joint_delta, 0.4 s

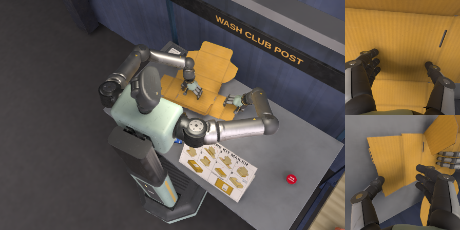R joints 76 57 -107 89 -44 20 33, 503 -249 57, -1 53 -85, -1 85 53, 71, tips 0 -51 145, 23 38 147, 0 38 147, -23 38 146. L joints 76 12 -107 80 -67 -10 68, 503 38 19, 0 0 -100, 0 100 0, 104, tips 0 62 145, 23 -60 147, 0 -60 147, -23 -60 146. Torso joints 818. Base. Camera -398 -545 1864, 34 30 -89, 48 -87 -11

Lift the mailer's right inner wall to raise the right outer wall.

R550446503570411371598485t500525499i500501500m500500500r500500500 L490497493486513500486485t500489502i500503501m500501501r500500501 T499 B500500500
